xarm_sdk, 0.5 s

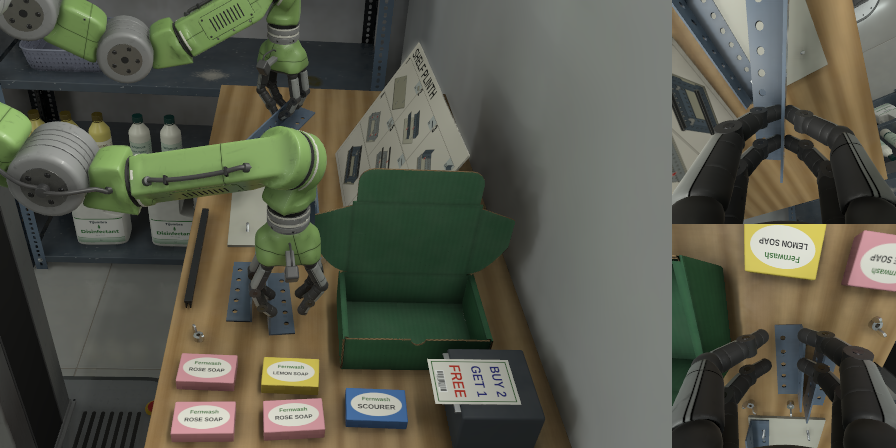R 467 -211 64, 0 0 -100, -99 -11 0, 29, tips 18 -23 147, 18 22 147, -18 22 147, -18 -22 147. L 450 263 134, 1 1 -100, -89 47 0, 0, tips 18 5 146, 18 -7 147, -18 -7 146, -18 5 145. Base. Camera 467 -964 791, 7 79 -61, 100 -4 6
right.set_servo_cartesian([467.0, -211.3, 64.2, -180.0, 0.2, -83.9])
right.set_gripper_position(199)
right.move_thumb(18.4, -23.0, 146.5)
right.move_index(18.4, 22.4, 146.7)
right.move_middle(-18.4, 22.5, 146.7)
right.move_ring(-18.4, -22.5, 146.7)
left.set_servo_cartesian([449.8, 263.4, 134.5, -179.9, 1.0, -117.7])
left.set_gripper_position(0)
left.move_thumb(18.4, 5.3, 145.9)
left.move_index(18.4, -6.9, 146.7)
left.move_middle(-18.4, -6.7, 146.0)
left.move_ring(-18.4, 5.4, 145.5)
base.move(0.0, 0.0, 0.0)

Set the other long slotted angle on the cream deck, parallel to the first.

right.set_servo_cartesian([466.7, -211.6, 64.3, -179.9, 0.2, -83.9])
right.set_gripper_position(198)
right.move_thumb(18.4, -22.5, 147.1)
right.move_index(18.4, 22.8, 146.8)
right.move_middle(-18.4, 22.8, 146.8)
right.move_ring(-18.4, -22.8, 146.8)
left.set_servo_cartesian([356.3, 172.5, 102.8, -180.3, 0.2, -93.8])
left.move_thumb(18.4, -20.9, 128.5)
left.move_index(18.4, 32.8, 117.4)
left.move_middle(-18.4, 29.8, 118.9)
left.move_ring(-18.4, -31.0, 119.7)
base.move(0.1, -0.1, 0.0)
